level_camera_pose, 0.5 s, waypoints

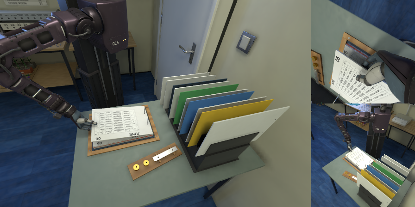R -268 594 437, 99 16 -3, -16 97 -15, 11, tips 13 28 105, 17 52 106, 3 51 105, -11 49 103, -24 49 91. Base. Camera 660, 4 70 72, 100 -6 0
R433649359599516497484597485011t500500500i500500500m500500500r500500500l500500500 B500500500

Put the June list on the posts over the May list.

R420646356597523499477594476013t500499500i500500499m500501500r500503499l501505500
